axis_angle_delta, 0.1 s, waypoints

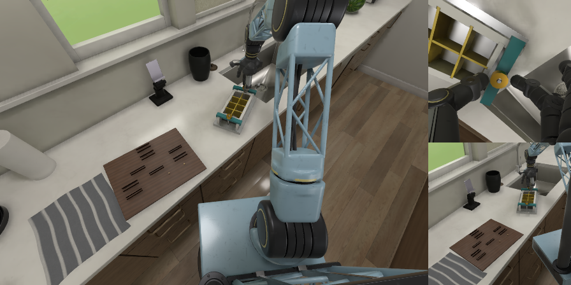R 821 -72 1014, 1 1 -100, 100 -8 1, 34, tips 0 -29 175, 30 98 175, 0 28 178, -30 98 175. Camera 11 196 1675, 55 -6 -83, -11 -99 0

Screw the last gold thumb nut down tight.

position: 0.0 0.0 0.1; rotation: 0.06 0.02 -1.00 0.6; gripper: 3.9; thumb: 0.0 -0.4 0.0; index: 0.0 2.4 -1.5; middle: 0.0 0.4 0.0; ring: 0.0 2.4 -1.5
